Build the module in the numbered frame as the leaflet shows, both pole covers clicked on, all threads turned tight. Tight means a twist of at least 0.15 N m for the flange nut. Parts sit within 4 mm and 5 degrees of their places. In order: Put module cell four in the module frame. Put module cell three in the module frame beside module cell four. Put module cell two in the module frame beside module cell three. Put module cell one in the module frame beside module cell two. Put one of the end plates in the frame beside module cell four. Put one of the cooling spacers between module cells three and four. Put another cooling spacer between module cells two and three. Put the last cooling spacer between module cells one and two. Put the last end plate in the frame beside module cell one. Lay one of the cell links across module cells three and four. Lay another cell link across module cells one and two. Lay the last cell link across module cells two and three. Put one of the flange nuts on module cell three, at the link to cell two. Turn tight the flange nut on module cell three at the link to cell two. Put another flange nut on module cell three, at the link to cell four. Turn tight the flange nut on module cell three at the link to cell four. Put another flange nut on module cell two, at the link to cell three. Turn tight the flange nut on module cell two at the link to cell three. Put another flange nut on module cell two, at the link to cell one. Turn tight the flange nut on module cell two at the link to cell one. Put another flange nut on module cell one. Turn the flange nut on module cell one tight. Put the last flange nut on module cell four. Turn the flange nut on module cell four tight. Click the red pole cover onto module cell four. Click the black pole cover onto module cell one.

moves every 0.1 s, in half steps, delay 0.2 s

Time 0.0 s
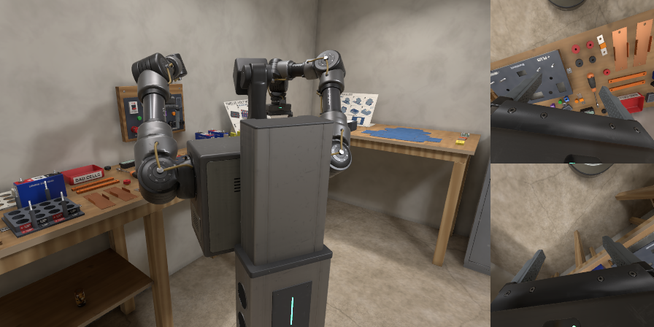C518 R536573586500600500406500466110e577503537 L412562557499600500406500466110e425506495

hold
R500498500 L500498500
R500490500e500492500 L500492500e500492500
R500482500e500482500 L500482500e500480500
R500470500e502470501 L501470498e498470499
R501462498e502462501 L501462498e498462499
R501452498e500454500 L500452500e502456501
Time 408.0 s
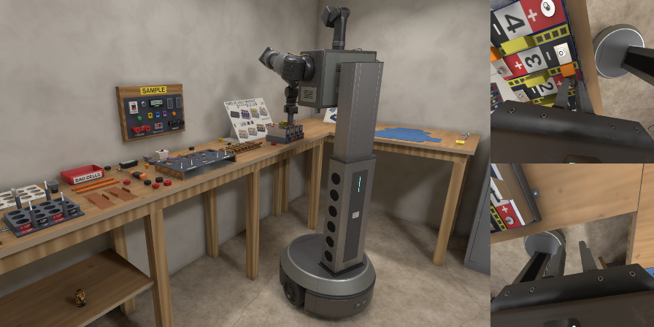C518 R629579780500600500565500576027e684485773 L575593744500600500535500406014e536488713

L500500500500452500500
L500500500500406500500
L500500500500376500500
L498500499500372500500
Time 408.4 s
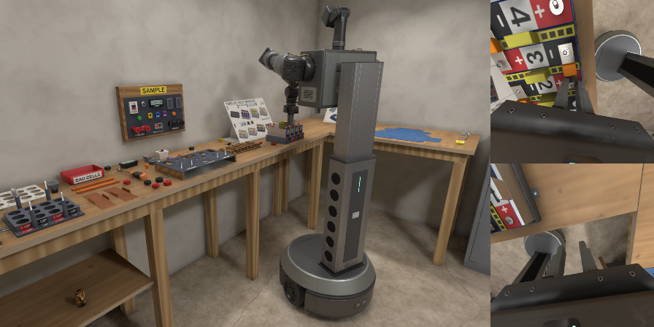C518 R629579780500600500565500576027e684485773 L575593744500600500559500420014e534490713

L500500500500396500500
L500500500500428500486
L500500500502462501500
hold
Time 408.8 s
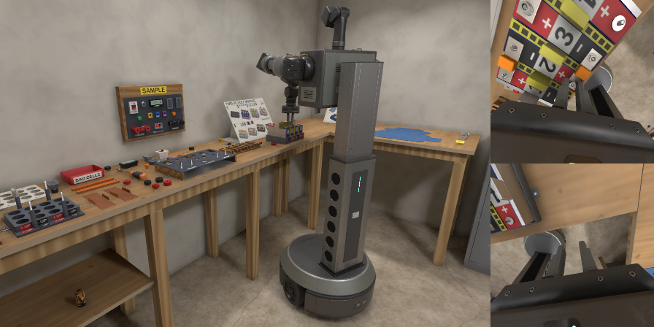C518 R629579780500600500565500576027e684485773 L575593744500600500598500480013e531496713

hold
L498502499
L498512499
L498520499500506500500
L498524499498536499500
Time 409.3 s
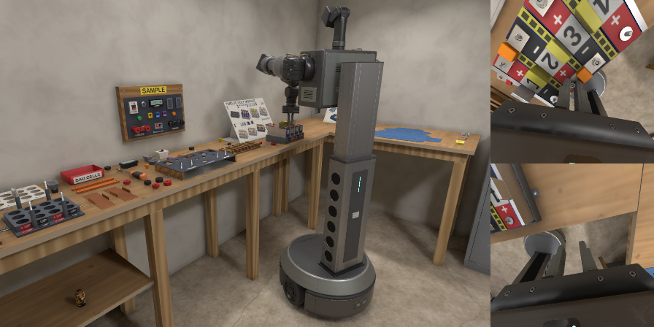C518 R629579780500600500565500576027e684485773 L575593744500600501599500483009e531496713

L498522499497568501500
L498520499497592501500e520486504
L498520499499592502500e518482503
L498510499498564499500
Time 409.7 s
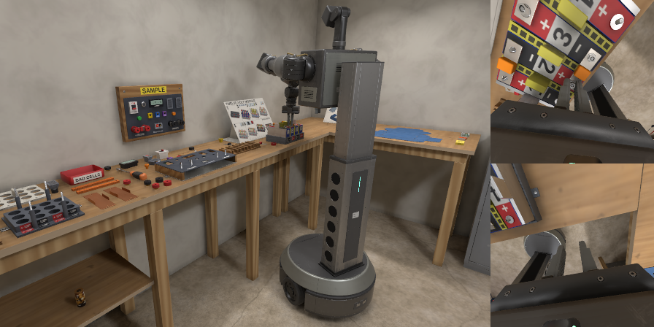C518 R629579780500600500565500576027e684485773 L575594744500600501583501444010e532494713

L499502497498530499500
hold
hold
L499500497
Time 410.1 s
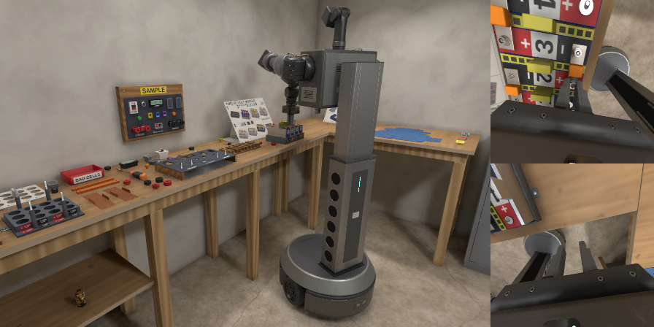C518 R629579780500600500565500576027e684485773 L575594744500600500571500429010e533491713

hold
hold
L499500497500502500510
L499500497500502500504
hold
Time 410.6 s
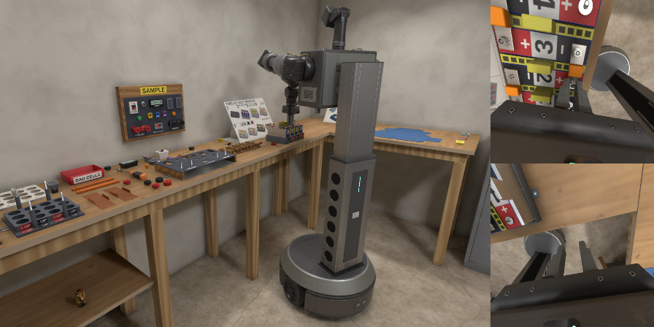C518 R629579780500600500565500576027e684485773 L575594744500600500570500429010e533491713

L500500500
hold
hold
L500500500500474500500
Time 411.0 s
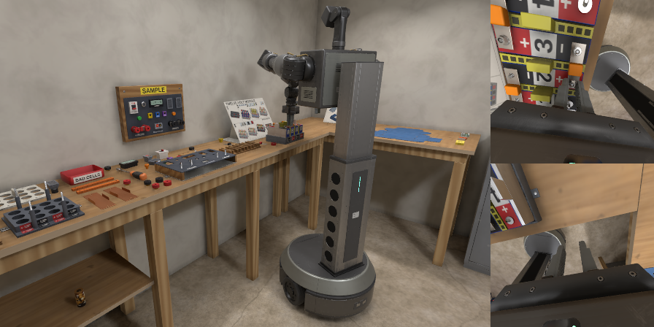C518 R629579780500600500565500576027e684485773 L575594744500600500570500428014e533491713

L500498500500428500500
L500498500500402500500
L498498499500414500500
L498498499500446500486
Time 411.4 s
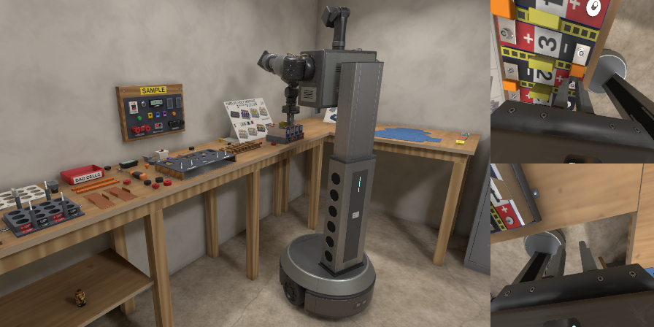C518 R629579780500600500565500576027e684485773 L575593744500600500591500458014e532494713

hold
L503500499500492500500
hold
hold
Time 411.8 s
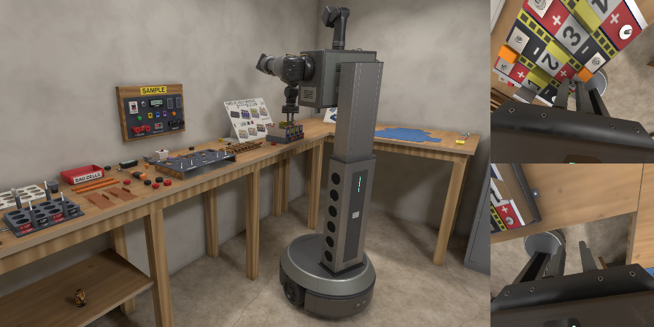C518 R629579780500600500565500576027e684485773 L575593744500600500598500481010e531496713

hold
L500506500
L498518499
L498524499500518500500
L498524499500552500500
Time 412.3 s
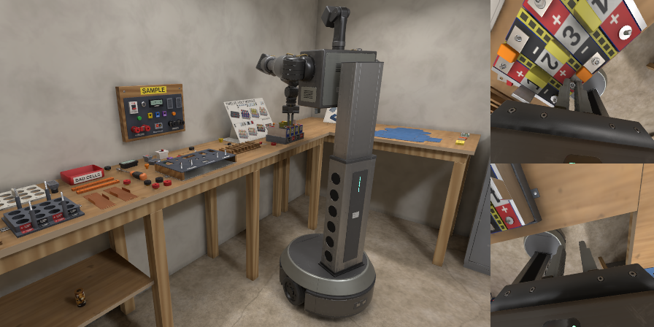C518 R629578780500600500565500576027e684485773 L575593744500600501598500482010e531496713

L500520500497578501500
L500520500497592501500e520484504
L500516500498576499500e516484502
L499506497500546500500
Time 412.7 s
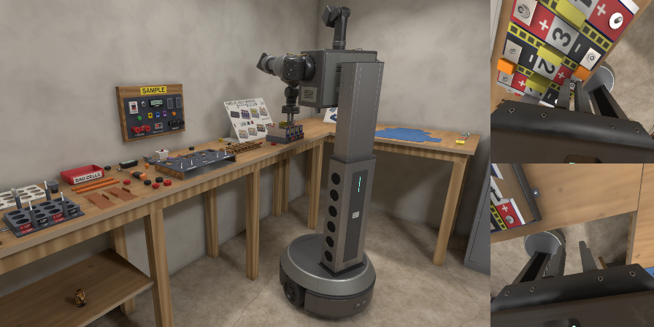C518 R629579780500600500565500576027e684485773 L575594744500600500587500450009e533493713

L499502497
hold
hold
hold
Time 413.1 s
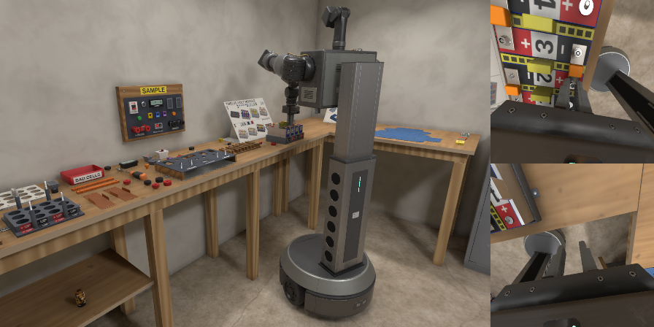C518 R629579780500600500565500576027e684485773 L575594744500600501571500429010e534491713

hold
L499500497500502500510
L499500497498502499504
hold
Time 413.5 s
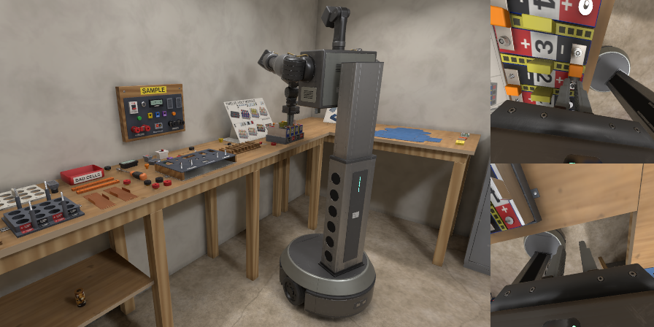C518 R629579780500600500565500576027e684485773 L575594744500600501570501429010e534491713

hold
L500500500
hold
hold
hold
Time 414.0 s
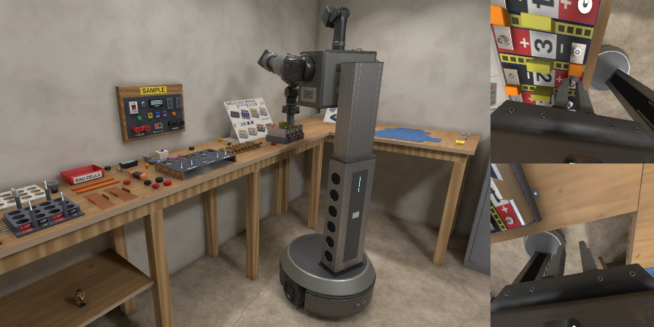C518 R629579780500600500565500576027e684485773 L575594744500600500570500428014e534491713

L500472500
L495448496502496501500
L469438486502472501500
L441452470500444500500
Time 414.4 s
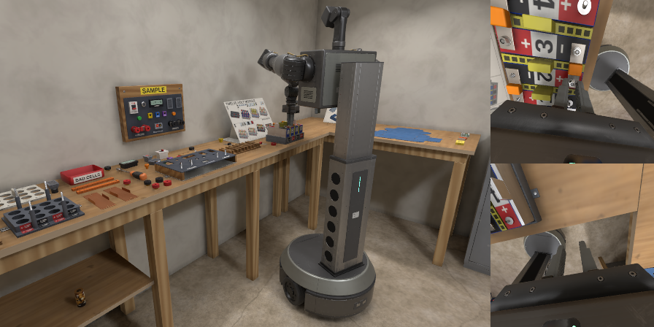C518 R629579780500600500565500576027e684485773 L575589744500600500570500429014e533488712

L411470458498416499500
L397488450498402499500
L388500447500394500500
L387502444500392500500e394510441
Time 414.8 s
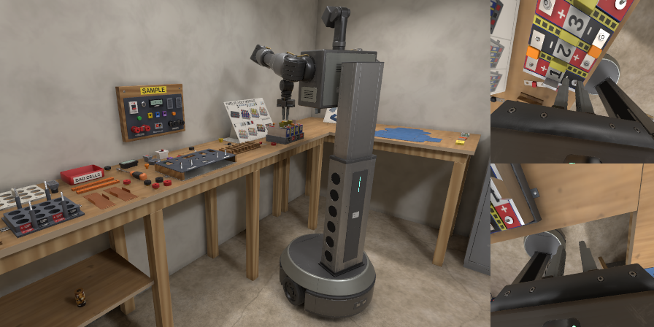C518 R629579780500600500565500576027e684485773 L558582736500600500597500477014e516485706

L385500443499388502500
L387498444499390502500
L387500444500388500500
L387500444500390500500
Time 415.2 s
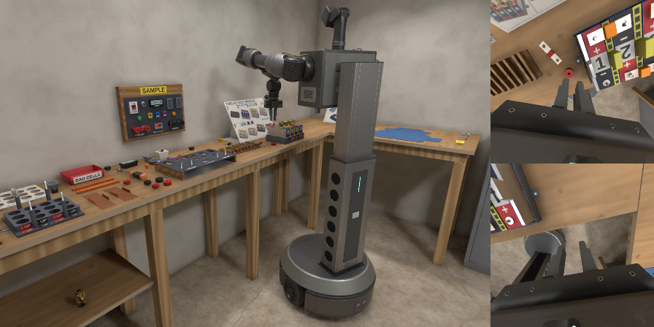C518 R629579780500600500565500576027e684485773 L536582725500600501587500548014e496487693

L387500444498390499500e420506410
L387500444498390499500e429502407
L386500446499390502500
L389500445499390502500
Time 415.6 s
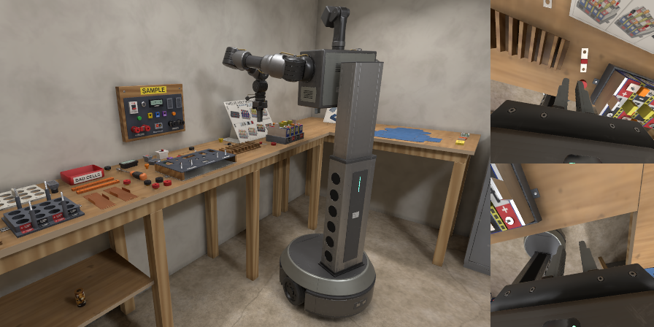C518 R629579780500600500565500576027e684485773 L514583715501600500532500595014e479488675

L387500444499390502500
L385500443500388500500
L386500446500390500500
L386500446500390500500e470508408
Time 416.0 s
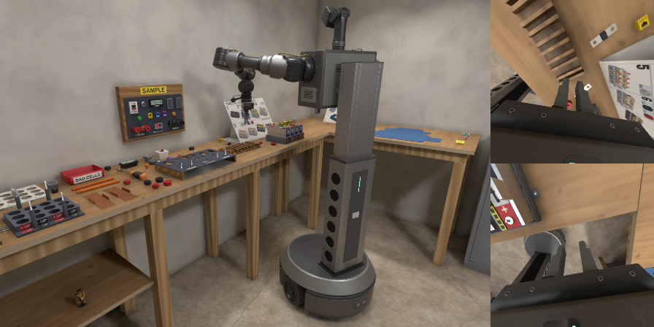C518 R629579780500600500565500576027e684485773 L492583704500600500460500592014e469491656

L388500447499392502500e479494418
L388498447499390502503e485488425
L387498444499390502500
L386498446500390500500
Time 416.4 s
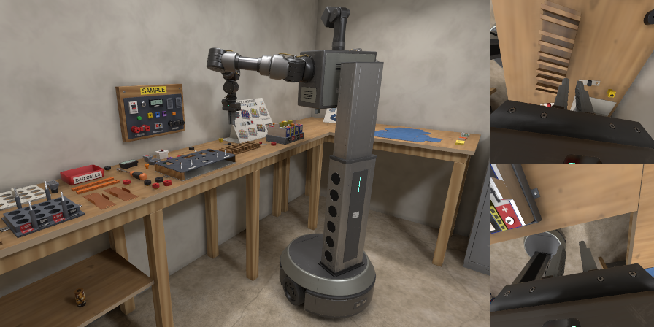C518 R629579780500600500565500576027e684485773 L473583695500600500413500550014e464491639

L387500444500392500500
L384500445500390500500
L388500447499392502500e496510466
L392500448499394502500e498504478
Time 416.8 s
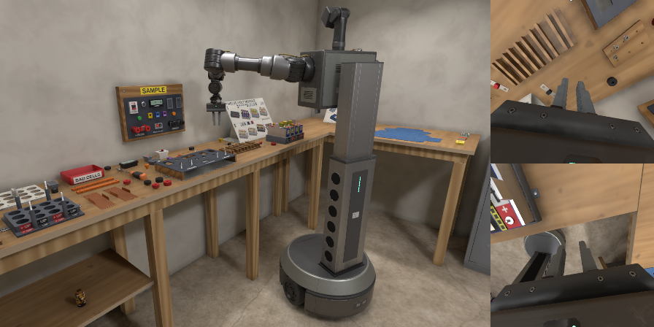C518 R629579780500600500565500576027e684485773 L451582684500600500402501480017e462494628

L397500450499398502500
L403504453499406502500
L424526463500426500500
L451550478500454500500
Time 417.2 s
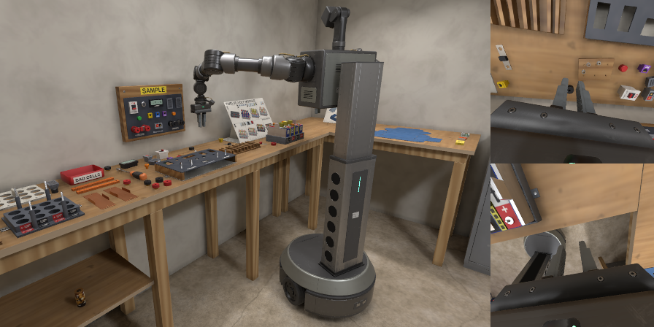C518 R629579780500600500565500576027e684485773 L429583673500600500443500418017e462496625

L476570490499478502500
L493576497499492502500
L502576501
L502576501
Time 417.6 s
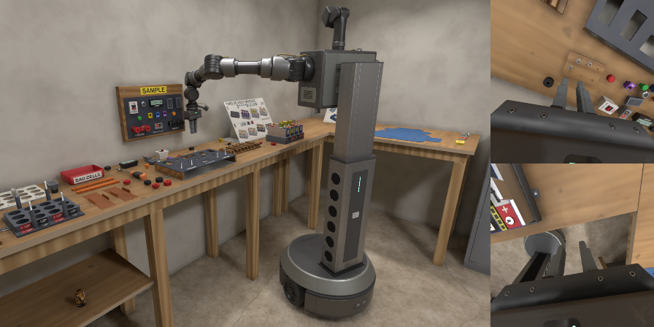C518 R629579780500600500565500576027e684485773 L424594671500600500456500410017e462502628

L500572500
L500562500
L500538500
hold
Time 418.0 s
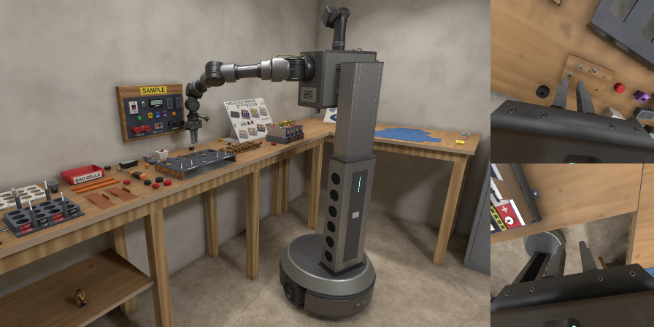C518 R629579780500600500565500576027e684485773 L425608671500600500456500410017e462510632

hold
hold
hold
hold
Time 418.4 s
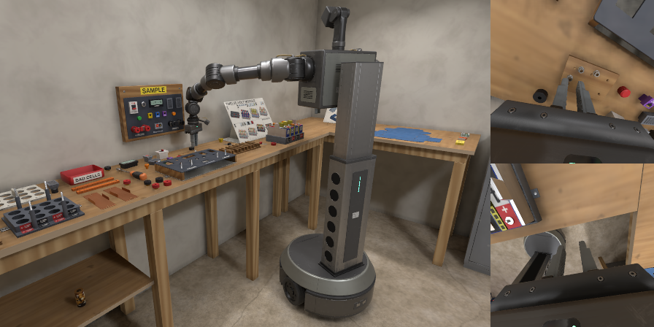C518 R629579780500600500565500576027e684485773 L425610671500600500456500410017e462511632

hold
hold
L502498501
L501498503
hold
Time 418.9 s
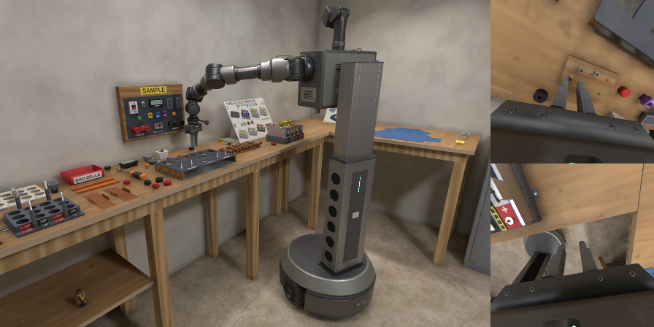C518 R629579780500600500565500576027e684485773 L425610671500600500456500410017e462511632

hold
hold
L500520504500502500500e504506517
L499538508500504500500
